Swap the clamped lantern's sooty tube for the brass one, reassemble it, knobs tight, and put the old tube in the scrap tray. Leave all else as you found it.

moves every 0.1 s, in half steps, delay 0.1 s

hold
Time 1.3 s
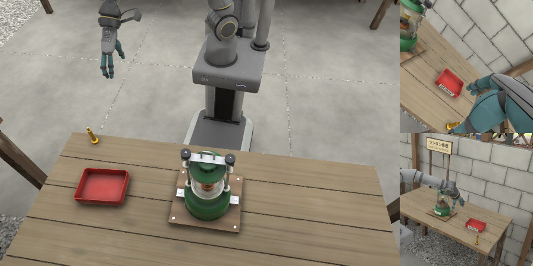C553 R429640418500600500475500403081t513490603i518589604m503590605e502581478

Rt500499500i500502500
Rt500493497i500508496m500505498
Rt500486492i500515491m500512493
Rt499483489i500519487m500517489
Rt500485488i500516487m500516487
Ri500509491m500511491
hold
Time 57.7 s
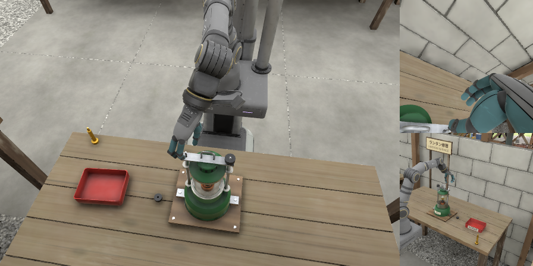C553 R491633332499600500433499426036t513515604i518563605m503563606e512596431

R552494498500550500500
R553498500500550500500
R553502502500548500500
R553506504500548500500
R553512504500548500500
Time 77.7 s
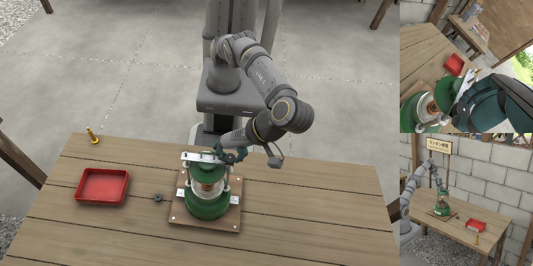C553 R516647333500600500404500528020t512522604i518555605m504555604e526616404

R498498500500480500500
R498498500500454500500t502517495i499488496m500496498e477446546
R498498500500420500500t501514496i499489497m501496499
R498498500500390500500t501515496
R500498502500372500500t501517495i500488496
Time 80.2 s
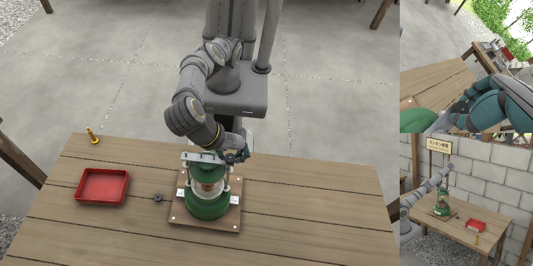C553 R516647333500600500600500506023t516521604i518557605m503556605e499622404

R498498502500592500500t499496500i500503500m500504500
R500500502500618500500t499496500i500504500m500504500
R498502502500632498500t498497500m500504500
R498504500500638498500t498499500m501502500
R496502501500640498500
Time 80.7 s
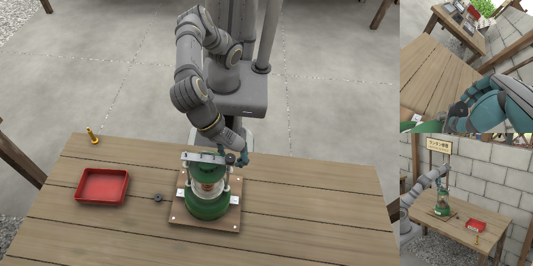C553 R517647333499600500578501437032t514517604i517561606m503561605e498601428

R498502500500638500500
R498498498498636500500
R500496498496632501500
R500496498496630501500
R499496496498630500500
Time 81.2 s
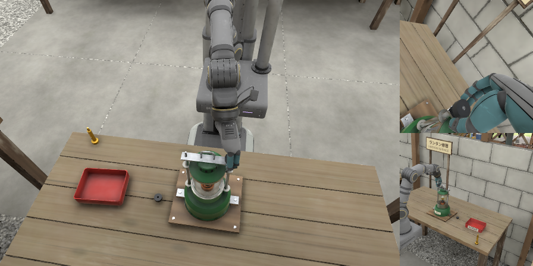C553 R516647334500600502489502401032t513517604i517562606m504561605e515593437

R497496494498634502500
R497496494499638504500
R495498497499640504500
R498498498499638504500t500503500i500496500m500497500e524564387
R498500500501632504500t500505500i500494500m500496500
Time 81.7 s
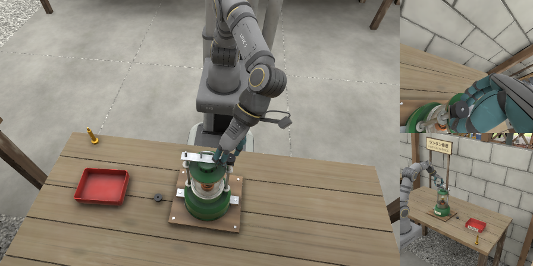C553 R516647333502600500411502454032t513517604i517562606m504561605e520600422

R498502500503620504500m500496500
R498502502502594502500t499504500i500494500m500496500
R500504502502566502500t500499500m500496501
R501502504502536502500t500501500i500498500m500500501
R500502502t502511498i500494498m500498499
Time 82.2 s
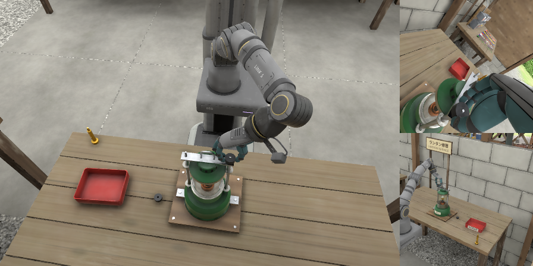C553 R516647333500600500403500524024t512519605i517555606m504556606e526616404

Rt503521494i500488495m500496497
Rt503525492i499484494m500493497
Rt503523492
Rt503523492i499483494m500493498
R498500500500486500500
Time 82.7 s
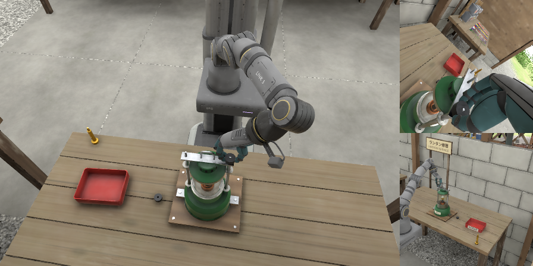C553 R516647333500600500404500528020t512522604i517555605m503555605e526617403

R498500500500460500500
R498498500500426498500t503520493i499485495m500495498
R498498500500396498500t503517495i499488496m500497499
R498498500500376498500
R500500502500366500500t503520494i499486496m501496499
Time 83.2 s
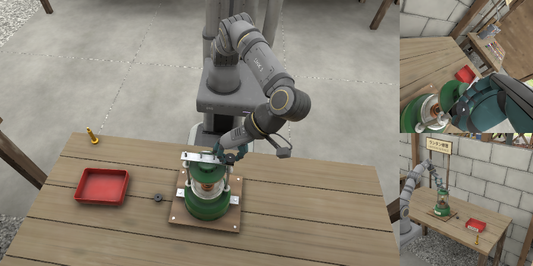C553 R516647333500600500401501484020t513522604i518554605m503554605e521602418

R500500502500364500500t503522493i499485495m501495498
R500500502500362500500t502524491i499483494
R500500502498364500500
R498500502498366498500t501523492m500494498
R498500500498368498500i500481493e459498521
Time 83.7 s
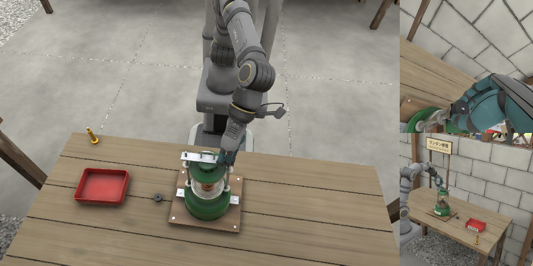C553 R516647334500600501460501408019t514523604i517556606m503555605e516593437

R498500500500366498500
R498500500500364498500
R498500500500362498500
R498498500499360496500
R498498500499360496500
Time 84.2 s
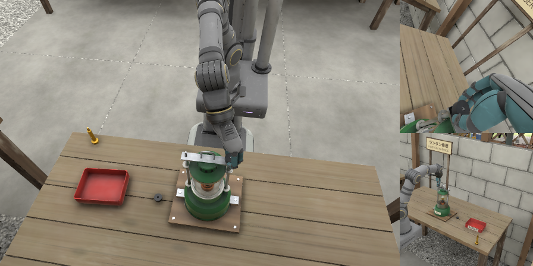C553 R516647334498600501554502416019t512523604i519555606m503555605e501599430

R498498500499364496500
R498498500500372498500
R498500500502392498500
R498500500502418498500
R498502502502448500500t501512497i498491497m500497499
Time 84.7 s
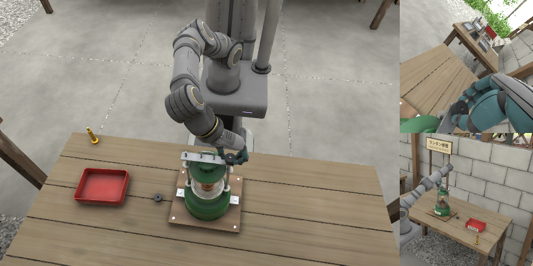C553 R516647333500600499600500492019t513523604i519555605m503554605e497620406

R498500502502472500500t499500500i499500500m500501500
R498500502502500502500t499499500i500501500
R498500500500528500500t499498500i501501500m500502500
R498498502500554500500t500498500i501502500m500502500
R498498502500586500500t500498500i500502500m500503500
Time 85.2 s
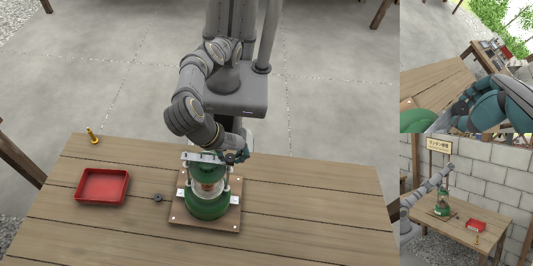C553 R516647333500600500600500504023t512521605i519557606m503555605e500623403

R500500502500612500500t500496500i499505500m500505500
R500502502500630500500e512392628
R500502502500638500500t500498500i499503500
R498502500500640500500
R498502498498640500500
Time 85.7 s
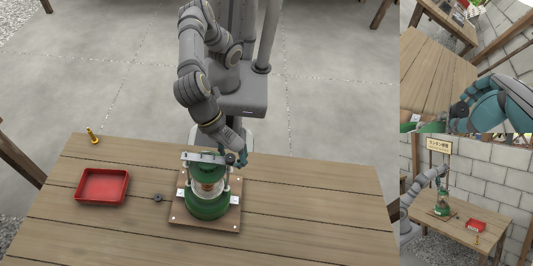C553 R517647334499600501567501426032t512517604i519562606m503561605e501599431

R498500498498636500500
R498496498496634501500
R498494498496632501500
R497494496496632501500
R497496496496634503500
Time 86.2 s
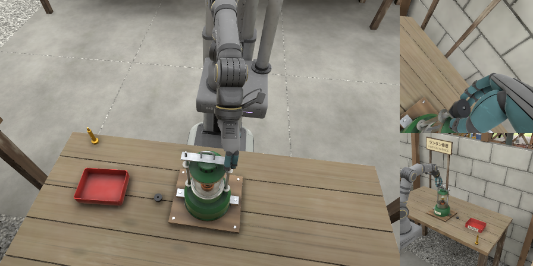C553 R516647334501600502474502403032t512517604i518562606m503561605e516593436

R497496494498636502500
R497496496499638504500
R497498496499638504500t501503500i499496499m501498500
R498500500501632504500t501506500i499493499m501495500
R498500500501624504500
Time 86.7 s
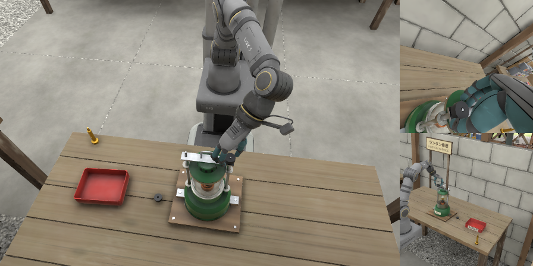C553 R516647333501600500405501468030t512518604i518560605m503560605e521602418

R500502502503598504500t500501500i500496500m500495500
R500502502502572502500t501500500i500496500m500496500
R498502502502542502500t501509498i500497499m500499499
Rt502518495i500492497m500497498
R500500502t502525491i499487495m500494497
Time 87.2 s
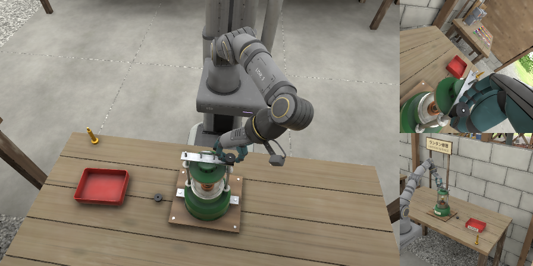C553 R516647333500600500404500527021t513521604i518554605m504555605e526617404

Rt502521493i499489496
Rt502522493i499487496m500493498
Rt502521493
R498498502500488498500
R498500502500464498500
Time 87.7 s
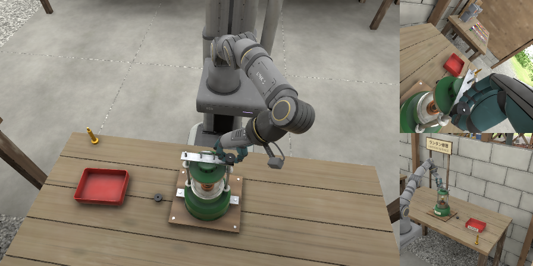C553 R516647333499600500404499528019t513523604i518554605m503555605e527616404

R498500502500434500500e468424568
R498500502500402500500
R498500502500378500500
R498500502500366500500
R499500504500362500500t500522492
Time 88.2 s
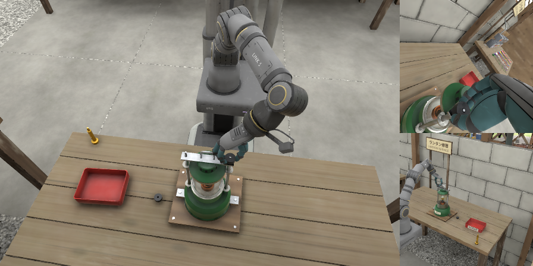C553 R516647333500600500402500479019t514523604i517553605m503554605e521603417

R499500504500360500500
R499500504500362500500
R499500504500364500500t498521492
R496500503498366500500
R496500501498366500500e445508501
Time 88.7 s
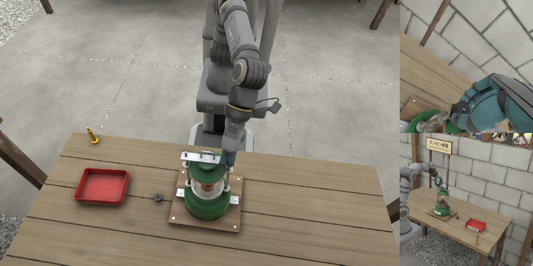C553 R517647333500600502474502403018t514524604i517555605m503555605e515593437

R494500501498364498500
R494500501498362498500
R494500499497360496500
R496498499497360496500
R496498499498362498500
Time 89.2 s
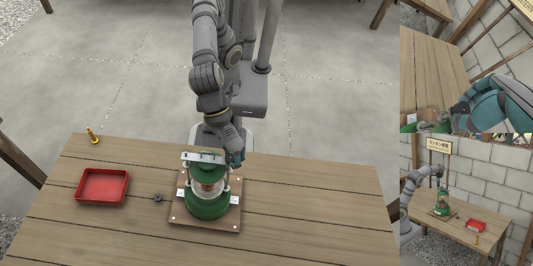C553 R517647334499600501559501419019t513524604i517554605m503555605e501598431

R495498497500370498500
R495500497500386498500
R495500497500412498500
R498502498500440500500t498513496i500492497m500496498
R498502500500466500500t499502500i500498500m500499500
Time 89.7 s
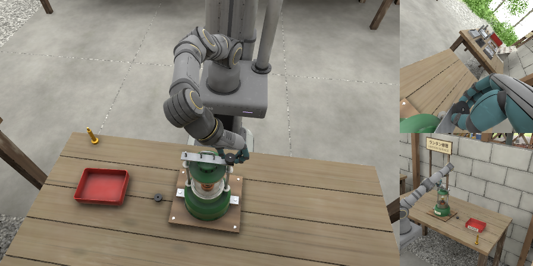C553 R516647334500600500600500499019t514523604i518555605m503555605e499623404

R498500498500490502500t499499500i500501500m500501500
R498500498500518500500t499498500m500502500
R498500498500544500500t499498500i500502500m500502500
R500498500500576500500t499498500i499502500m500503500
R500500502500604500500t499496500i499504500m500504500
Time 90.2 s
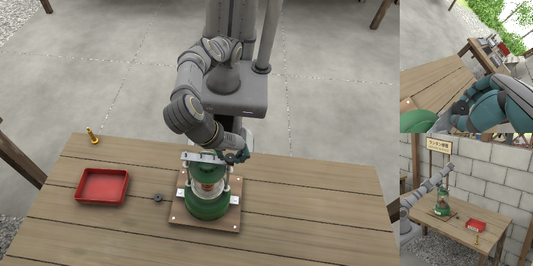C553 R516647333500600500600500493025t514521604i518558605m503557605e496617409

R500500502500626500500i499504499
R500502502498636500500i500503500
R498502500498638500500m500501500
R498502500498638500500
R496500499498636500500t499500500
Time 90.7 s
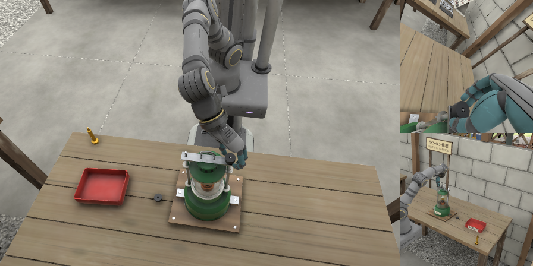C553 R517647334499600501555501417032t513517604i517562605m503561605e504597433

R498498498498634500500
R500496498498632500500
R500494498496632501500
R499496496496632503500
R497496496496636503500
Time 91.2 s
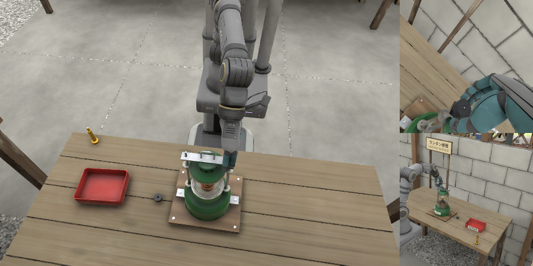C553 R516647334501600502462502408032t513517604i517562605m503561605e517593435

R497496494499638504500
R495496497499640504500i500499500e521556389
R498498498501634504500t500504500i500495500m500495500
R498500500501628504500i500495500
R500502502502606502500t500504500i500495500m500495500
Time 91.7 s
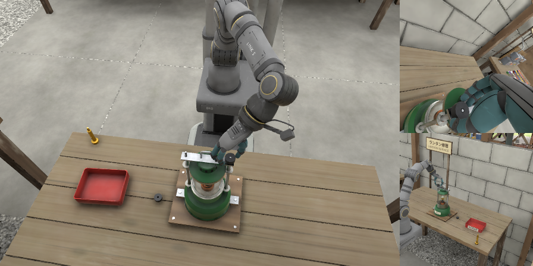C553 R516647333501600499402501481029t512518604i517560605m503559605e522605414

R500502502502580502500t500499500i500494500m500495500
R501502504502550502500t500502500i500498500m500499500
Rt501510498i500494498m500498499
Rt502520495i500489496m500495498
R500500502500502500500t502522493i500485495m500493497
